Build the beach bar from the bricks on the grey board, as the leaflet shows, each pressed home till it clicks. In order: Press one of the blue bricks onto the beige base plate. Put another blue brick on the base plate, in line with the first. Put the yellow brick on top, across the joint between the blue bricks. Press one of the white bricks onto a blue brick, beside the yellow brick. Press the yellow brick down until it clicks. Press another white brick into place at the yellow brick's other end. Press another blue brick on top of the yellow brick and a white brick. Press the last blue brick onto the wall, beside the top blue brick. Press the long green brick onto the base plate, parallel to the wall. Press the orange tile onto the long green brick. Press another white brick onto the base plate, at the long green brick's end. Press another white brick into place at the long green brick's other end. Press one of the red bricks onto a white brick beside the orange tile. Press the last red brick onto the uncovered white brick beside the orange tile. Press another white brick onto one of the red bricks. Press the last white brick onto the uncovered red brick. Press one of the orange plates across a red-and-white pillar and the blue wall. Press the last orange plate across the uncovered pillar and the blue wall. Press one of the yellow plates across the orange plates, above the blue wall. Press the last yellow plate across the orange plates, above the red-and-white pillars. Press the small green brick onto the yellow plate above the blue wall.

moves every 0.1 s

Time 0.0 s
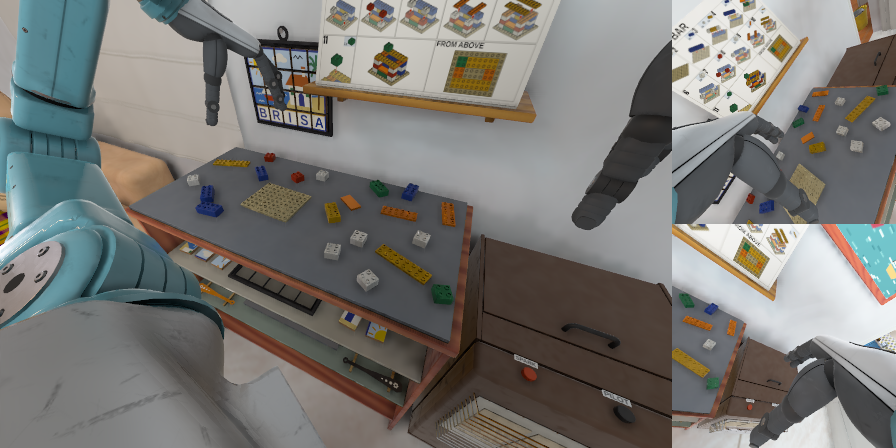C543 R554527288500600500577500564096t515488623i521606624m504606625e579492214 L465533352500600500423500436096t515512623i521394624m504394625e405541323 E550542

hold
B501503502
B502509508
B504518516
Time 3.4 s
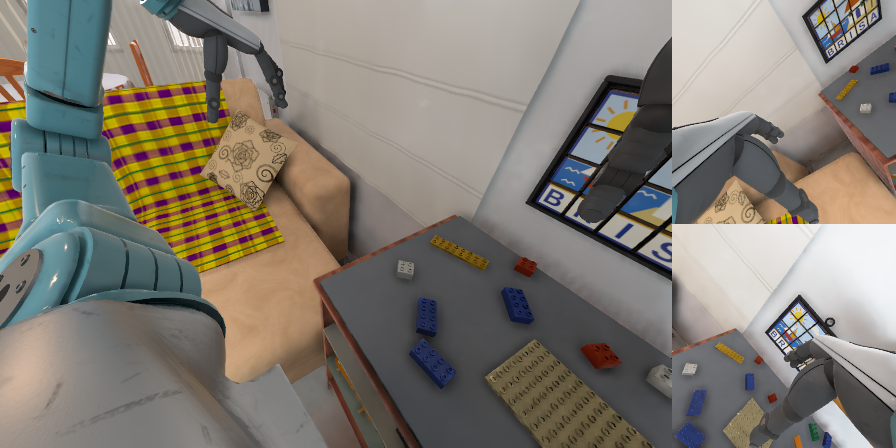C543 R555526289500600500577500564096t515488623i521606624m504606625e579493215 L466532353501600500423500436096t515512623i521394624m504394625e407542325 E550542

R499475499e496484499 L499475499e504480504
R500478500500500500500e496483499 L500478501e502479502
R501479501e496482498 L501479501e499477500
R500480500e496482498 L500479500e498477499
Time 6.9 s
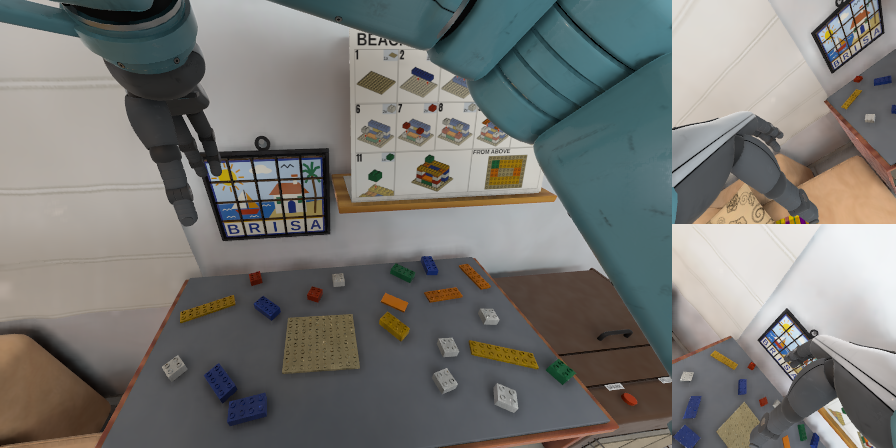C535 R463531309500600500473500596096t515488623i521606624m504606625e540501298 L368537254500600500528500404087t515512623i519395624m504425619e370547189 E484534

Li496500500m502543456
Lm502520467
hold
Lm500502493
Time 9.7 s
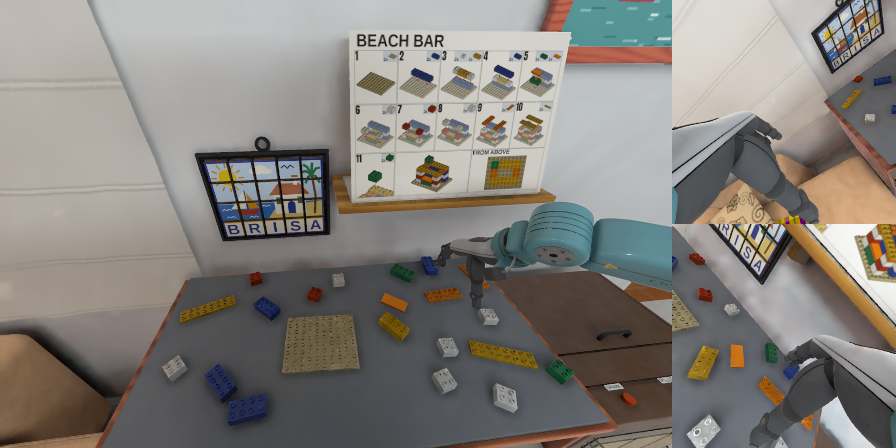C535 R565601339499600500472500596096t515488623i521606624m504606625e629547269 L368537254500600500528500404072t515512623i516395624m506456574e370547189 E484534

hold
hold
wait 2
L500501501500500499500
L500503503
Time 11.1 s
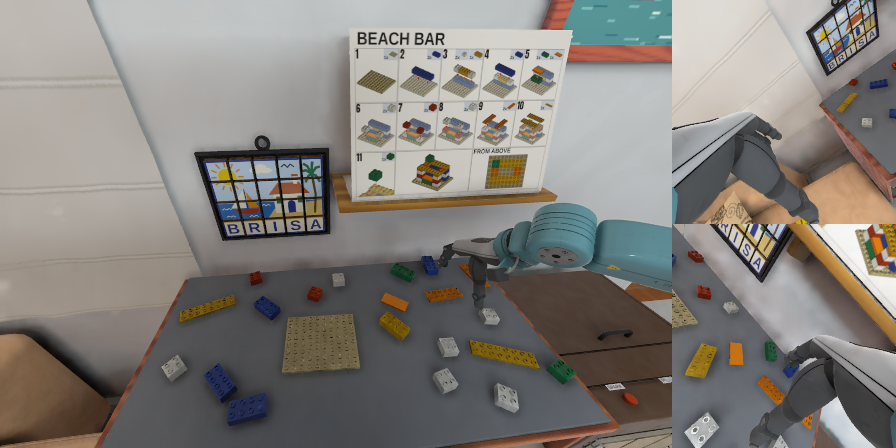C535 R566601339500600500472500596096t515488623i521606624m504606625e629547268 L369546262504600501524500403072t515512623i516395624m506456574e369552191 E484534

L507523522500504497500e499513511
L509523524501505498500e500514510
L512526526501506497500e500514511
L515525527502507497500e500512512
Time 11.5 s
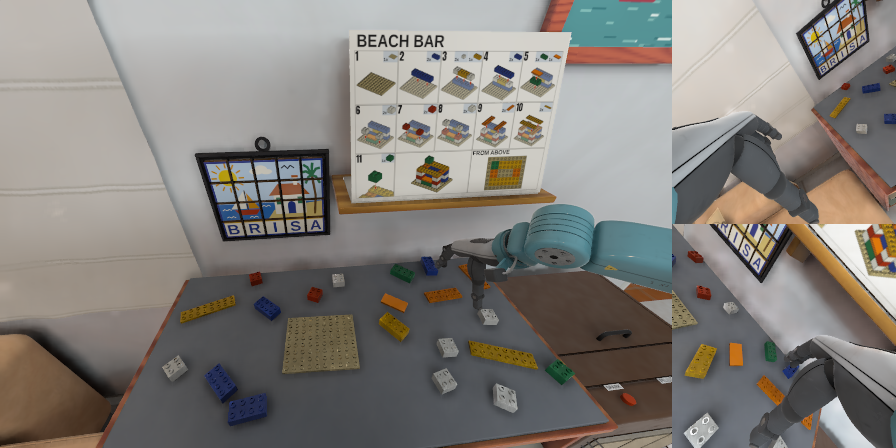C535 R566601339499600500472500596096t515488623i521606624m504606625e629547269 L373558273509600501517499401072t515512623i516395624m506456574e369557195 E484534

L519527529502508497500e500514515
L523526530502508498500e501514517
L527525530502509498500e501512518
L530526530502510498500e501510519
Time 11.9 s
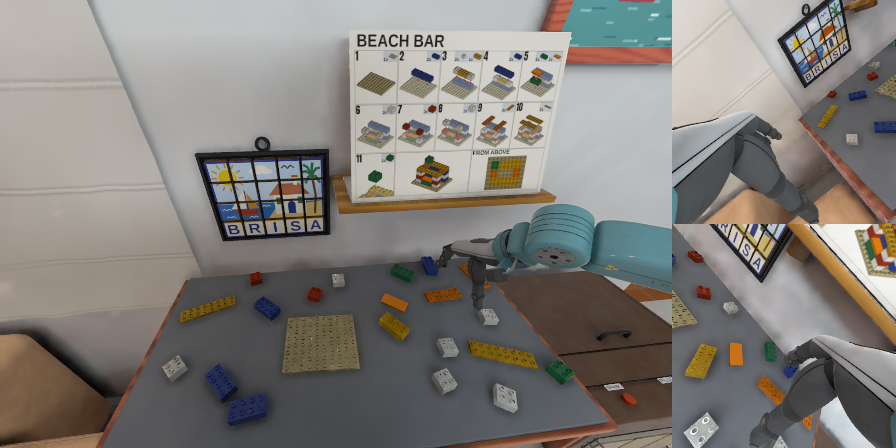C535 R566601339500600500472500596096t515488623i521606624m504606625e629547269 L381567283512599502507501400072t515512623i516395624m506456574e369562202 E484534

L533525530502511499500e501509520
L536524528502512499500e501507520
L539523526502512499500e502505522
L541523524502512500500e502504522
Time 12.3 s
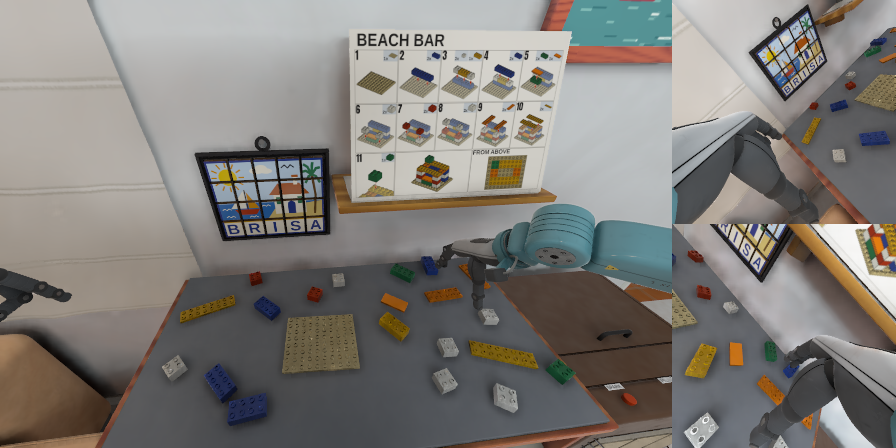C535 R566601339500600500473500596096t515488623i521606624m504606625e629547269 L397578297514599502488503401072t515512623i516395624m506456574e370565211 E484534

L542522521502513501500e502502522
L542521517502513501500e503500522
L542520514501513501500e503498521
L540519511501513502500e503496521
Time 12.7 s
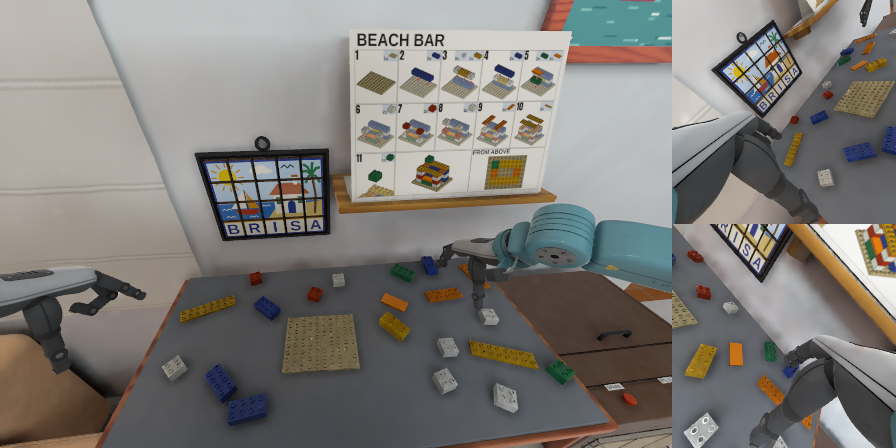C535 R566601339500600500472500596096t515488623i521606624m504606625e629547269 L415587305512599501470505405072t515512623i516395624m506456574e371566221 E484534

L538519508501512502500e502494519
L536519505501512502500e502493517
L532518503501511503500e503493517
L529516501501511503500e503493516
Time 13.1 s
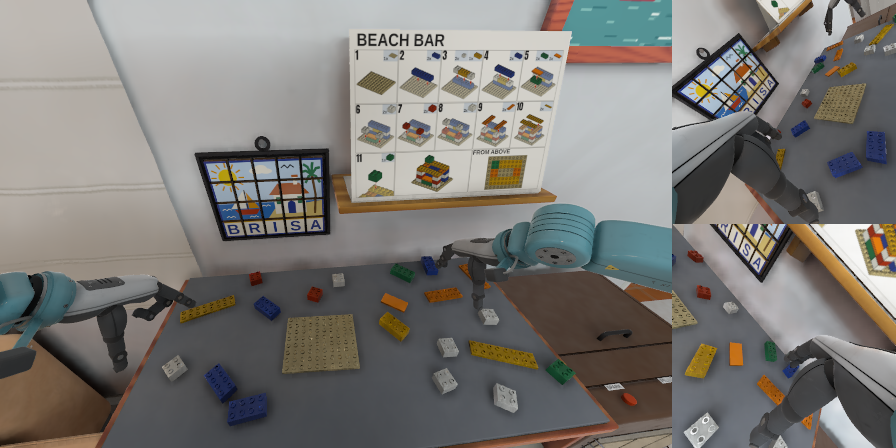C535 R566601339500600500472500596096t515488623i521606624m504606625e629547269 L430595307508600500453504412072t515512623i516395624m506456574e372563229 E484534

L526516499501510503500e503492514
L522515498501509503500e503492512
L519513496500508502500e502492510
L516512496500507502500e502493510
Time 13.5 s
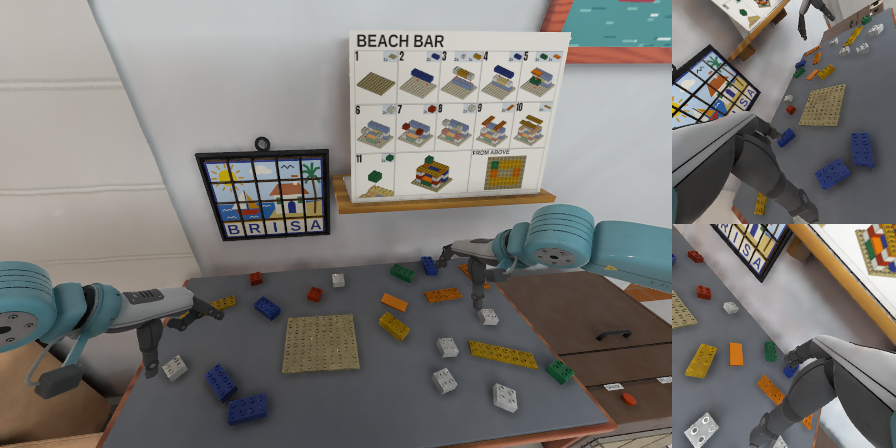C535 R566601339500600500472500596096t515488623i521606624m504606625e629547269 L438601307504600501443503418072t515512623i516395624m506456574e374560234 E484534

L512511497500506502500e502493508
L509509497500505502500e502494507
L507507497500504502500e502495506
L506506497500503502500e501496504
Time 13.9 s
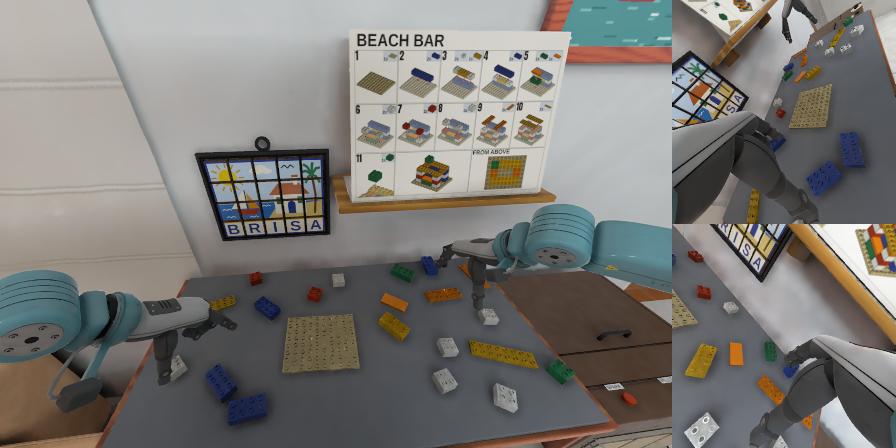C535 R566601339500600500472500596096t515488623i521606624m504606625e629547269 L444605305501600500436501423072t515512623i516395624m506456574e374557237 E484534

L504504498500502501500e501497503
hold
hold
hold
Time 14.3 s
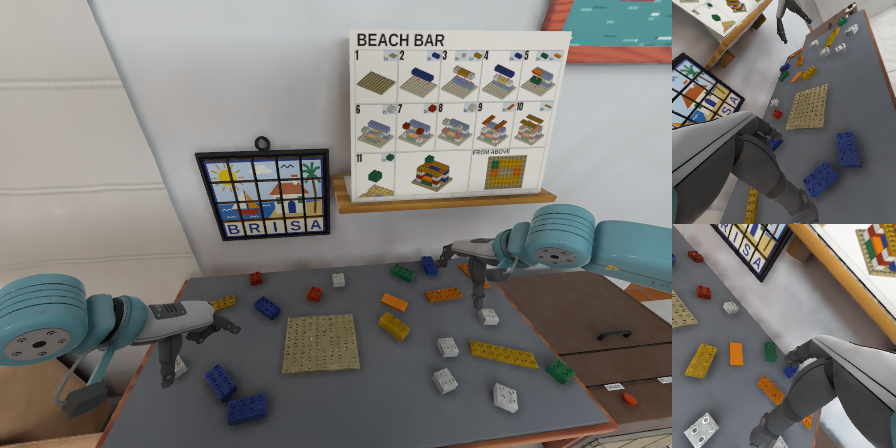C535 R566601339500600500472500596096t515488623i521606624m504606625e629547269 L445606304500600500434500425072t515512623i516395624m506456574e375556238 E484534

hold
L500505500t500496501i500509501
L500510500t500490501i500515501
L500515500t500489501i500516501
L500517500t500487500i500513500
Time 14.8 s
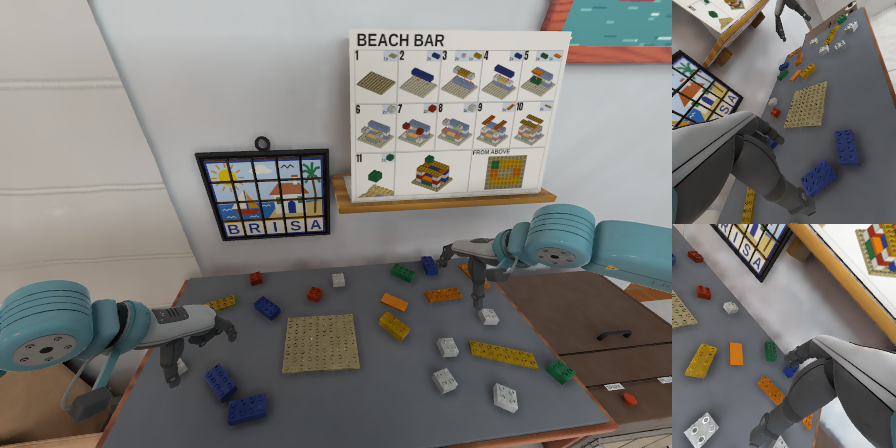C535 R566601339500600500472500596096t515488623i521606624m504606625e629547269 L445610304500600500434500424056t515504624i516408625m506456574e375558238 E484534

L500521500t500488500i500507500
L500523500t500487500i500506500
L500522500t500498500i500502500
L500518499t500492500i500511500m500500499
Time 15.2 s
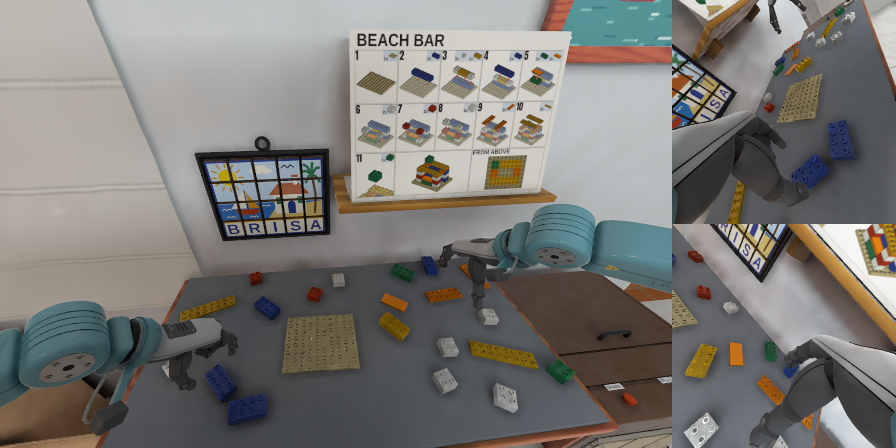C535 R566601339500600500472500596096t515488623i521606624m504606625e629547269 L445619304500600500434500425039t515491624i516417625m506456574e376562238 E484534

L500515499t500499500i500503500m500501500
L500512500t500496500m500500501
L500507500t500495500i500504500m501500500
L500503500t500498500i500499500m500499500
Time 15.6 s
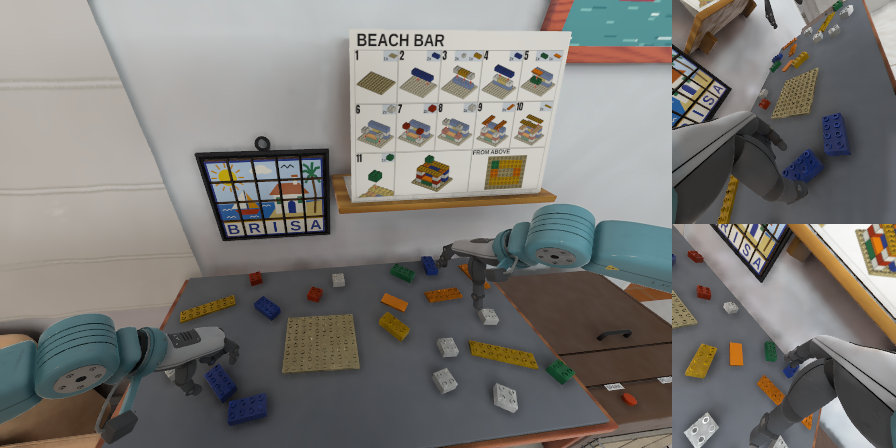C535 R566601339500600500472500596096t515488623i521606624m504606625e629547268 L445624304500600500434500425034t515488624i516421625m506457575e376564237 E484534

hold
hold
hold
L500502500
L500506501
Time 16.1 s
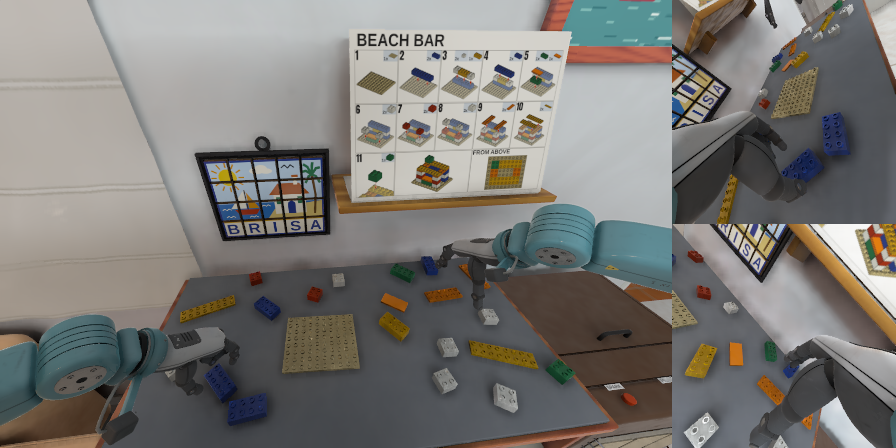C535 R566601339500600500472500596096t515488623i521606624m504606625e629547269 L445624304500600500434500424033t515486624i516420625m506456574e376565237 E484534

L500511501
L499513500
L500514499
L500514500
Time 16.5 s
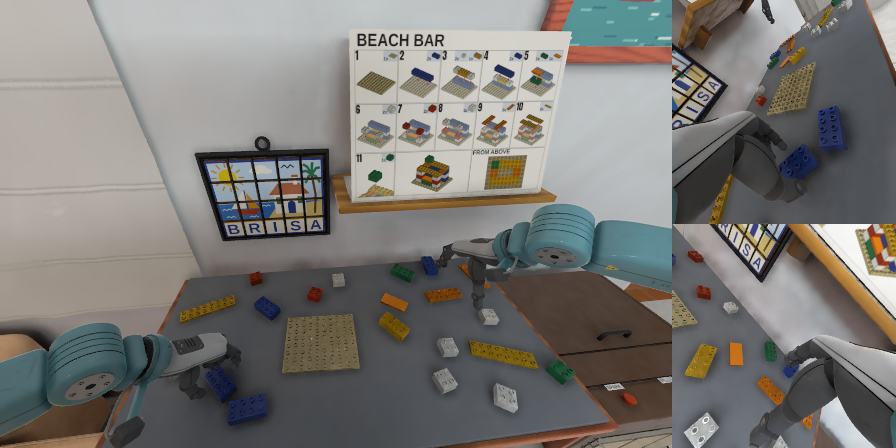C535 R566601339500600500472500596096t515488623i521606624m504606625e629547269 L444629304500600500434500424033t515486624i516420625m506456574e377567237 E484534

L500512500
L500509500
L500506500
L500504500
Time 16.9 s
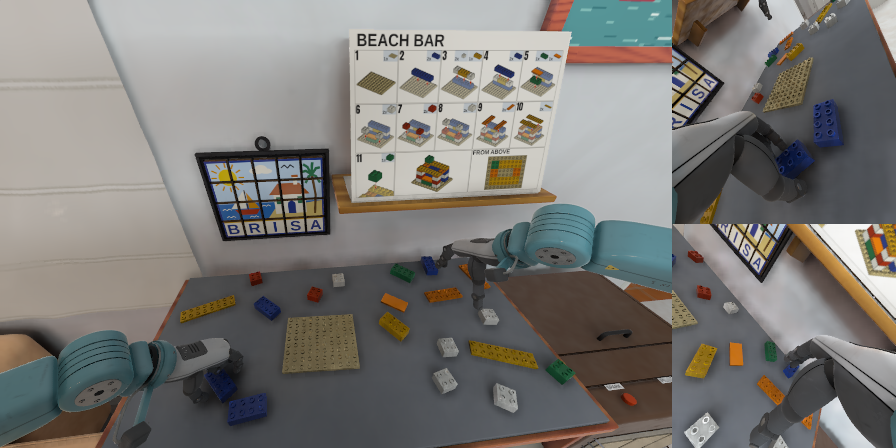C535 R566601339500600500472500596096t515488623i521606624m504606625e629547269 L444633304500600500434500424034t515487624i516421625m506456574e377569238 E484534

hold
Li499498500
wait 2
L499500500t500495500i500504500
L499497500
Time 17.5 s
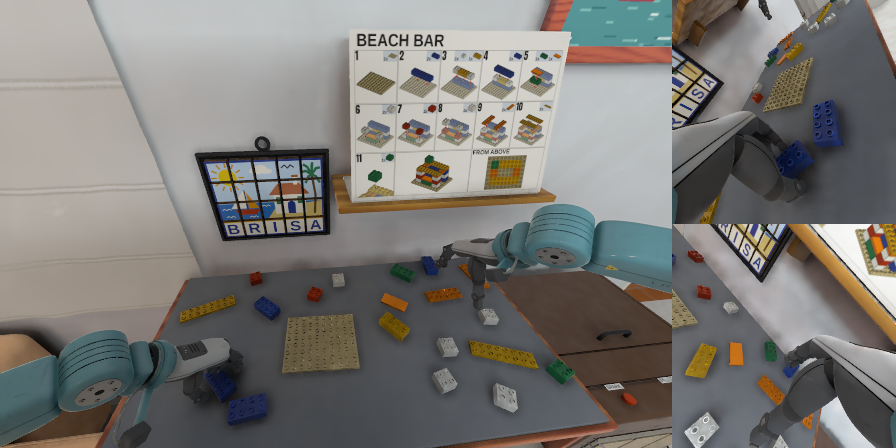C535 R566601339500600500472500596096t515488623i521606624m504606625e629547269 L444632304500600500434500425031t515485624i515422625m506456574e377569238 E484534

L500495500t500495500e499494501
L500494500t500496500i500504500
L500496500t500496500i500504500
Lt500496500i500504500
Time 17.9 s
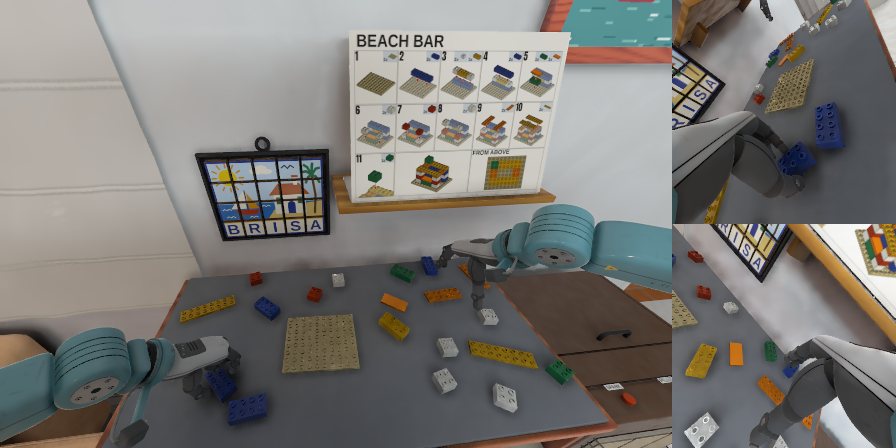C535 R566601339500600500472500596096t515488623i521606624m504606625e629547269 L444631304500600500434500424023t515480624i515428625m506456574e377567238 E484534

Lt500496500i500504500
Lt500496500i500504500
Lt500496500i500504500
Lt500496500i500504500
Lt500496500i500504500
L500499500t500497499i500503499
L501495501t500489497i501510497m500500498
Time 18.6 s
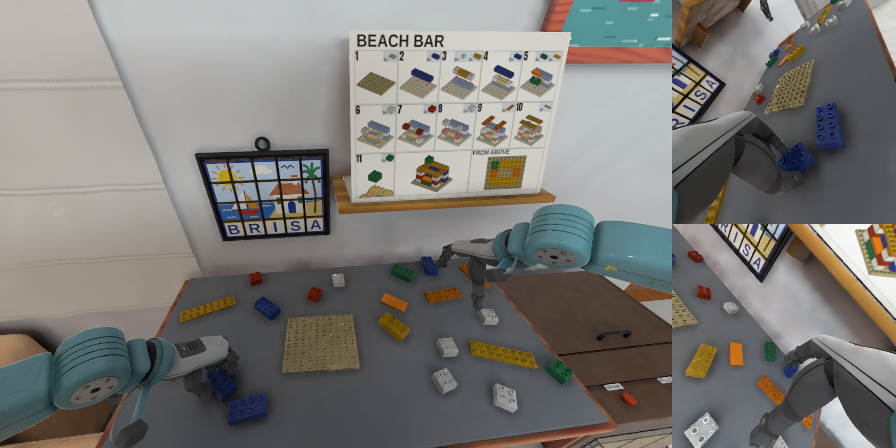C535 R566601339500600500472500596096t515488623i521606624m504606625e629547269 L444631304500600500434500424017t515475624i515432625m506456574e377567238 E484534

L502491502500499500500t501482495i502517495m500500497
L509486506500495500500t502480494i503519494m500500497
L516483512500491500500t502480494i503519494m500500497
L528485522500484500500m500500497
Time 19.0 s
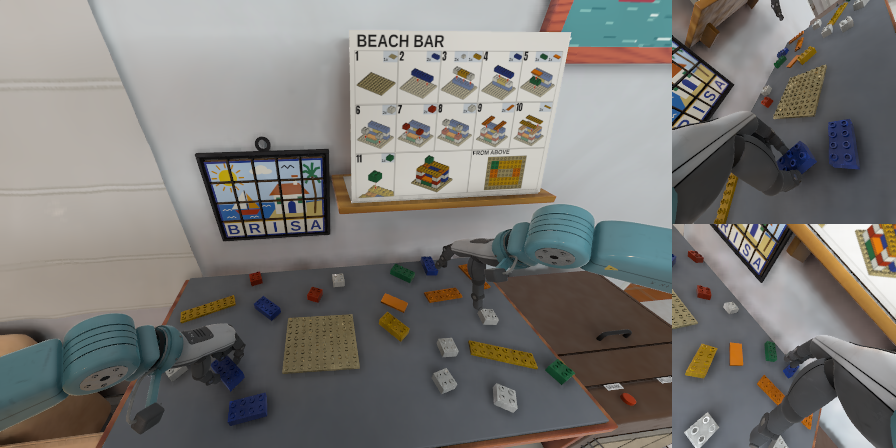C535 R566601339500600500473500596096t515488623i521606624m504606625e629547269 L449625308500600500442500419014t515474624i516433625m506456570e379567241 E484534

L537491529500479500500m500500497
L545498534500475500500i502519494m500500497
L548502537500473500500e552518548
L549504537501472500500m500500497e559515546
